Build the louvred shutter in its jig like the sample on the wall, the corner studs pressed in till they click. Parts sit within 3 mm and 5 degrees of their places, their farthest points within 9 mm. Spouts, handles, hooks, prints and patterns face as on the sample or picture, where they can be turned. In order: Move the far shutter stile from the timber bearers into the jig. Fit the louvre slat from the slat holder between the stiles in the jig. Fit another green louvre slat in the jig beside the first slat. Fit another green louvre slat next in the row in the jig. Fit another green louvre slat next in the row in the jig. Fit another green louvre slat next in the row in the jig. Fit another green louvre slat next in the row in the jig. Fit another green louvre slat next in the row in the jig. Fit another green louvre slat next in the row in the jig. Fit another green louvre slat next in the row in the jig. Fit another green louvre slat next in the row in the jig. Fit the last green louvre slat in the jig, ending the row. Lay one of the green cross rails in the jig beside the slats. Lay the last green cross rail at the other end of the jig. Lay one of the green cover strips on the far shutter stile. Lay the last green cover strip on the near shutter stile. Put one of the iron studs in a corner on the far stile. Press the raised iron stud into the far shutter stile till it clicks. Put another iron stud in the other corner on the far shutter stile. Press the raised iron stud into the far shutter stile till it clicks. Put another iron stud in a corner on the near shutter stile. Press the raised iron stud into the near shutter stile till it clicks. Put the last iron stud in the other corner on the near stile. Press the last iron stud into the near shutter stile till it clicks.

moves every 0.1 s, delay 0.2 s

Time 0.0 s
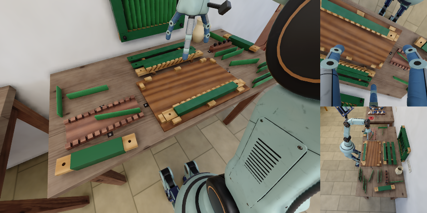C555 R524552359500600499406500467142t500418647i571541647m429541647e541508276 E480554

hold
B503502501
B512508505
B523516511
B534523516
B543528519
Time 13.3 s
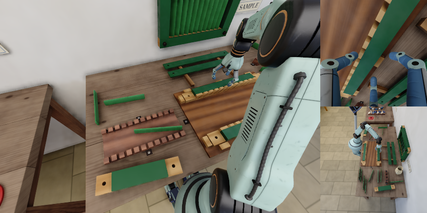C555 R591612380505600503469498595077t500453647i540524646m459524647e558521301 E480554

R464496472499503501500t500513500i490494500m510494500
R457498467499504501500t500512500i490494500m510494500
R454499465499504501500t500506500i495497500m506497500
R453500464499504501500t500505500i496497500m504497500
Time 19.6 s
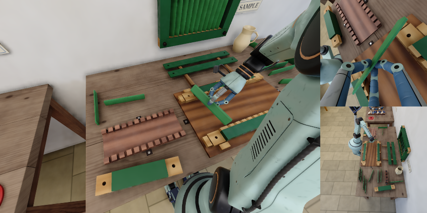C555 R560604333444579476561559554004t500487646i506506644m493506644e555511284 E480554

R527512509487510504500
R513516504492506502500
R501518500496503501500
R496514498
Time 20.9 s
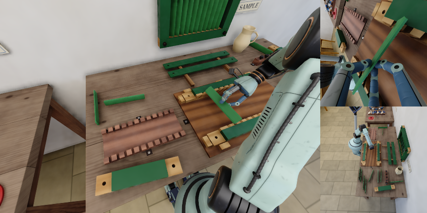C555 R576612338431566471563575521004t500487646i506506644m493506644e572523301 E480554

R496504499
R495503501
R496503501
R497503500502502501500
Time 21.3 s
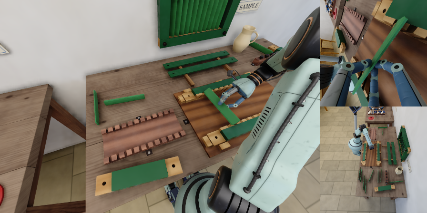C555 R574614337430565471562576521004t500487646i506506644m493506644e572523301 E480554

R497503498503503501500
R496504497
R495506496501501500500
R493509496
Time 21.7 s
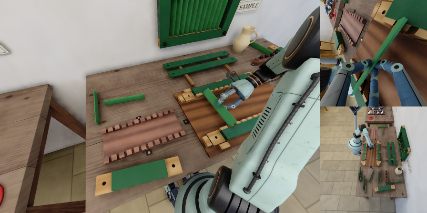C555 R573616337429565474562576522004t500487646i506506644m494506644e571523301 E480554

R491510496
R490511497
R490510496
R492508497
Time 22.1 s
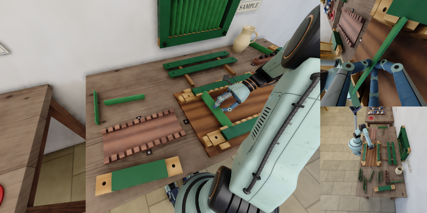C555 R569620336429565475562576522004t500487646i506506644m494506644e570522300 E480554

R495505498
R498503499
hold
hold
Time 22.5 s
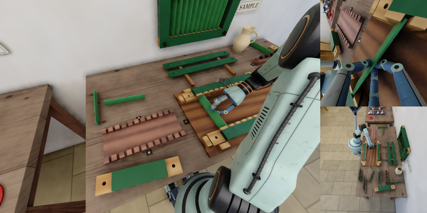C555 R566623334429566475562576522004t500487646i506506644m494506644e570523301 E480554

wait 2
Rt500506497i495496497m505496497
Rt500501500i499500500m501500500
Rt500498500i502501500m498501500
Rt500496500i504502500m496502500
Rt500491500i510504501m490504501
R499500500t500490500i512505502m488505502
Rt500494500
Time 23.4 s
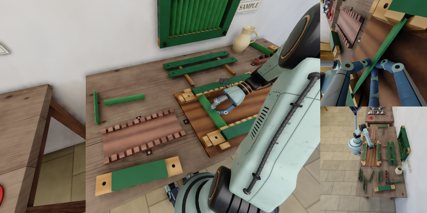C555 R566623334429566475562576522009t500485646i508507644m492507644e570523301 E480554

Rm495502501
R502499501i503500501
R505496502m499500501
R509491503
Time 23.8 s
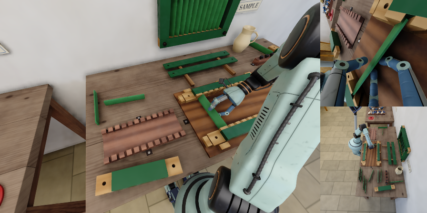C555 R566623334429566475562576522030t500476646i519512646m481512646e569522301 E480554

R514485505
R509478505501499500500
R495470504504497499500
R474472505508493497500
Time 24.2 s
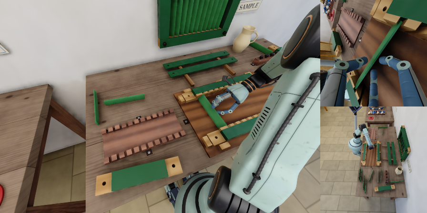C555 R570619336429566475562575522032t500476646i521512647m480512647e571522300 E480554

R453483507513489495500
R442494508516486495500
R438498509517484494500
R438499510517483493500
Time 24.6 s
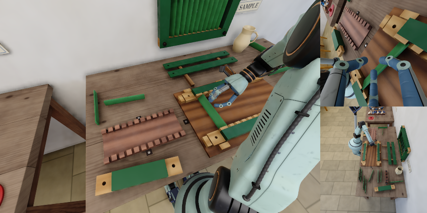C555 R560609339435572476562569537032t500476646i521512647m480512647e561516293 E480554

R437499510516483493500
R437498509515482493500
R437499509515482493500
R438499510514482493500
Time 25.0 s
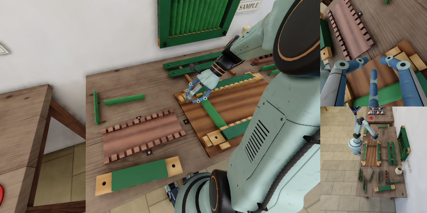C555 R533609343449584480555550567032t500476646i521512647m480512647e548510283 E480554

R437499510513481492500
R436499510512480492500
R436500510511480492500
R437500510510480491500
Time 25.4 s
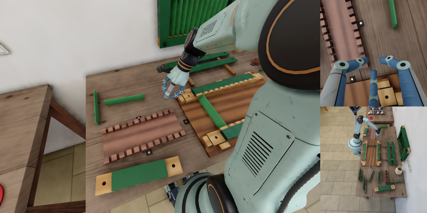C555 R506608347465593486538528588032t500476646i521512647m480512647e541510280 E480554

R437500510509479491500
R441499509507480492500
R446500508506483492500
R453500507505485493500
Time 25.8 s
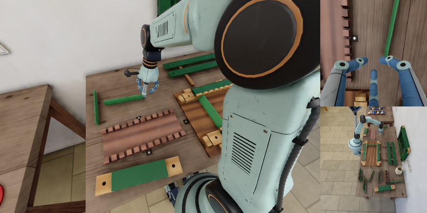C555 R479608352483598491510511599032t500476646i521512647m480512647e530514287 E480554

R461501506504487494500
R469503505503489495500
R476507504502492497500
R485508502502495498500
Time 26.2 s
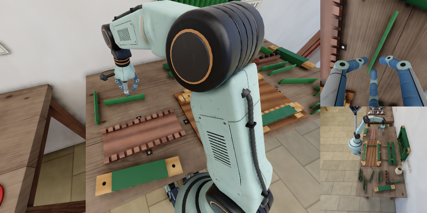C555 R459608356496600496487504599032t500476646i521512647m480512647e516523294 E480554

R493507501501497499500
R497505500
hold
hold
